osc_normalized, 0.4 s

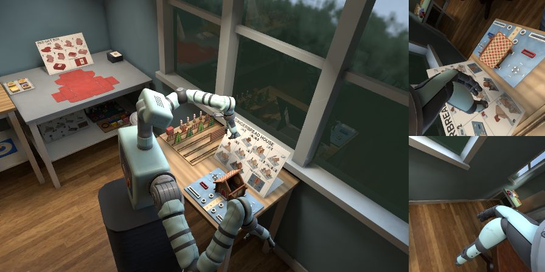R 307 -517 278, 0 0 -100, 70 -71 0, 81, tips 13 -10 103, 18 89 104, 3 90 105. L 512 105 277, 4 40 -92, -28 88 37, 21, tips 12 -22 105, 18 -56 105, 4 -56 105. Base. Camera -182 -951 1297, 35 68 -64, 91 -42 5

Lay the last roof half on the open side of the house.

[0.000, 0.000, 0.000, 0.000, 0.000, 0.000, -1.00, 0.000, 0.000, 0.000, 0.000, 0.000, 0.000, 0.000, 0.000, 0.000, 0.166, 0.552, -0.002, -0.203, -0.181, -0.040, 0.46, 0.000, 0.000, 0.000, 0.000, 0.000, 0.000, 0.000, 0.000, 0.000, 0.000, 0.000, 0.000]
